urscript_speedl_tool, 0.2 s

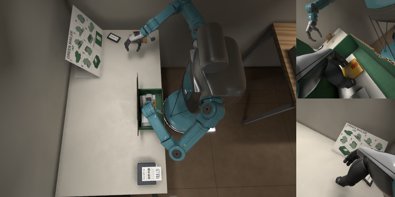R -79 1091 732, -18 92 -35, -98 -21 -3, 52, tips 15 13 124, 21 80 125, 4 80 125. L 42 1186 366, 0 100 2, 6 2 -100, 51, tips 16 -12 124, 21 -78 126, 4 -78 125. Base. Camera 1218, 3 95 32, 100 -3 0

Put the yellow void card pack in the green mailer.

speedl(in_tool([0.000, 0.000, 0.000, 0.00, 0.00, 0.00]), a=5) # right
rq_move(117) # right
set_thumb([0.000, 0.000, 0.000]) # right
set_index([0.000, 0.000, 0.000]) # right
set_middle([0.000, 0.000, 0.000]) # right
speedl(in_tool([0.000, -0.001, -0.038, 0.00, 0.00, 0.00]), a=5) # left
rq_move(111) # left
set_thumb([0.001, 0.015, 0.000]) # left
set_index([-0.001, -0.011, -0.001]) # left
set_middle([0.000, -0.009, 0.001]) # left
set_base([0.000, 0.000, 0.00])
